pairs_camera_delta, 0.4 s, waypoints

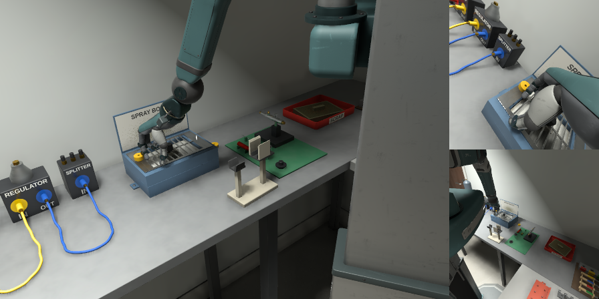R -192 24 1000, -1 92 39, -83 -23 51, 27, tips 15 17 124, 14 74 125, 6 43 74. Camera 590, -7 -87 -49

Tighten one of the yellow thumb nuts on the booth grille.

position x=-24 y=+6 z=-6 rotation rx=+3.1 ry=-5.5 rz=-5.8 grip=+1 thumb thumb_x=+0 thumb_y=+0 thumb_z=+0 index index_x=+2 index_y=+1 index_z=+0 middle middle_x=+0 middle_y=+0 middle_z=+1
